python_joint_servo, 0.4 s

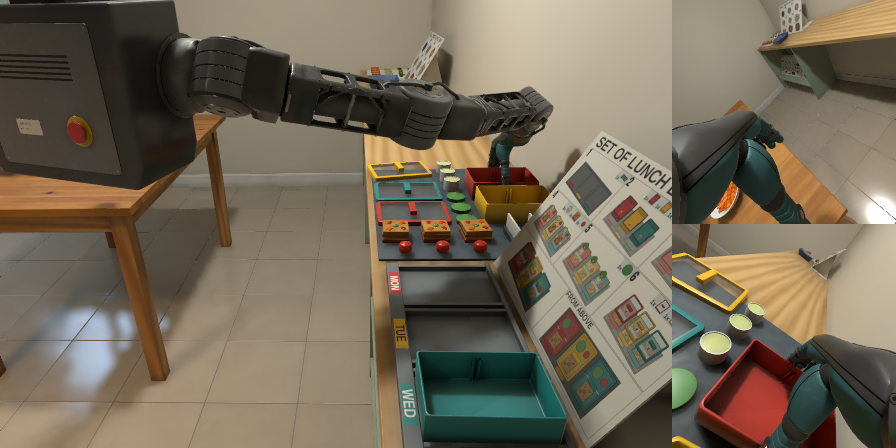R joints 59 58 -50 35 101 -60 -56, 602 -655 52, 0 0 -100, 95 31 0, 96, tips 16 -16 121, 21 108 123, 4 105 126, -13 105 121. L joints 63 112 -55 141 81 -58 39, 380 382 237, 0 0 -100, -100 0 0, 96, tips 15 12 123, 21 -106 124, 4 -106 125, -13 -107 122. Torso joints 321. Base. Camera -616 -674 495, 84 32 -44, 35 -94 -3
right.servo_j([1.027, 1.019, -0.874, 0.611, 1.758, -1.055, -0.973])
right.gripper.move(0.096)
right.move_thumb(0.016, -0.016, 0.121)
right.move_index(0.021, 0.108, 0.123)
right.move_middle(0.004, 0.105, 0.126)
right.move_ring(-0.013, 0.105, 0.121)
left.servo_j([1.098, 1.948, -0.956, 2.461, 1.422, -1.014, 0.680])
left.gripper.move(0.096)
left.move_thumb(0.015, 0.012, 0.123)
left.move_index(0.021, -0.106, 0.124)
left.move_middle(0.004, -0.106, 0.125)
left.move_ring(-0.013, -0.107, 0.122)
torso.move(0.321)
base.move(0.000, 0.000, 0.000)

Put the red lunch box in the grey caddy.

right.servo_j([1.069, 1.078, -0.890, 0.705, 1.737, -1.097, -0.894])
right.gripper.move(0.092)
right.move_thumb(0.014, 0.000, 0.124)
right.move_index(0.020, 0.098, 0.126)
right.move_middle(0.004, 0.099, 0.127)
right.move_ring(-0.012, 0.100, 0.122)
